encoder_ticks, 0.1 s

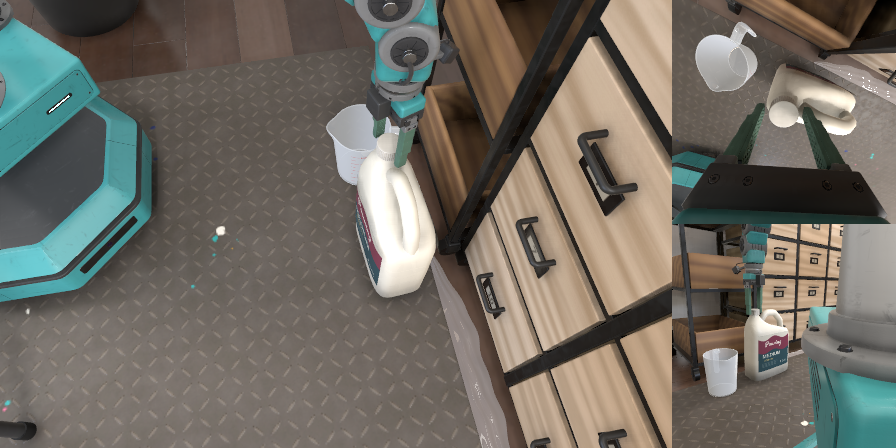R joints -18 21 -12 12 12 23 151, 617 369 291, 0 0 -100, 90 -44 0, 56. Torso joints 99. Camera 815 -47 917, -27 36 -89, 82 58 -1
1847,2282,1914,2184,2181,2309,3762,56,99

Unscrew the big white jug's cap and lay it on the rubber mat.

1847,2281,1914,2185,2182,2309,3761,16,99
